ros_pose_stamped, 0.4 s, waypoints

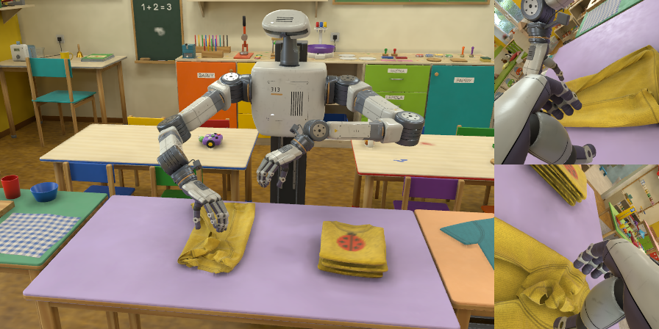R 729 -186 77, 26 9 -96, 30 94 17, 70, tips 15 4 125, 21 90 125, 4 89 125, -13 90 122, -28 91 108. L 520 -29 132, 13 -22 -97, -48 84 -26, 49, tips 15 -15 125, 21 -79 125, 4 -79 126, -13 -80 121, -27 -82 110. Camera 1933 89 752, -92 -13 -37, -13 99 -1
right_pose: {position: {x: 0.7286, y: -0.1859, z: 0.0768}, orientation: {x: 0.164, y: 0.977, z: 0.066, w: 0.120}}
right_gripper: {position: 0.0704}
right_thumb: {thumb_x: 0.0153, thumb_y: 0.0041, thumb_z: 0.1247}
right_index: {index_x: 0.0213, index_y: 0.0896, index_z: 0.1250}
right_middle: {middle_x: 0.0037, middle_y: 0.0893, middle_z: 0.1251}
right_ring: {ring_x: -0.0125, ring_y: 0.0901, ring_z: 0.1219}
right_little: {little_x: -0.0279, little_y: 0.0914, little_z: 0.1084}
left_pose: {position: {x: 0.5198, y: -0.0294, z: 0.1323}, orientation: {x: -0.254, y: 0.958, z: -0.126, w: 0.034}}
left_gripper: {position: 0.0494}
left_thumb: {thumb_x: 0.0147, thumb_y: -0.0146, thumb_z: 0.1247}
left_index: {index_x: 0.0208, index_y: -0.0790, index_z: 0.1252}
left_middle: {middle_x: 0.0038, middle_y: -0.0791, middle_z: 0.1256}
left_ring: {ring_x: -0.0127, ring_y: -0.0799, ring_z: 0.1214}
left_little: {little_x: -0.0271, little_y: -0.0820, little_z: 0.1096}

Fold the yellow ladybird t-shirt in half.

right_pose: {position: {x: 0.7285, y: -0.1857, z: 0.0870}, orientation: {x: 0.390, y: 0.916, z: 0.011, w: 0.100}}
right_gripper: {position: 0.0702}
right_thumb: {thumb_x: 0.0153, thumb_y: 0.0033, thumb_z: 0.1241}
right_index: {index_x: 0.0209, index_y: 0.0891, index_z: 0.1253}
right_middle: {middle_x: 0.0037, middle_y: 0.0894, middle_z: 0.1250}
right_ring: {ring_x: -0.0125, ring_y: 0.0903, ring_z: 0.1219}
right_little: {little_x: -0.0278, little_y: 0.0917, little_z: 0.1089}
left_pose: {position: {x: 0.5197, y: -0.0294, z: 0.1323}, orientation: {x: -0.254, y: 0.958, z: -0.126, w: 0.034}}
left_gripper: {position: 0.0495}
left_thumb: {thumb_x: 0.0148, thumb_y: -0.0146, thumb_z: 0.1248}
left_index: {index_x: 0.0208, index_y: -0.0790, index_z: 0.1251}
left_middle: {middle_x: 0.0038, middle_y: -0.0791, middle_z: 0.1257}
left_ring: {ring_x: -0.0126, ring_y: -0.0793, ring_z: 0.1219}
left_little: {little_x: -0.0271, little_y: -0.0822, little_z: 0.1096}
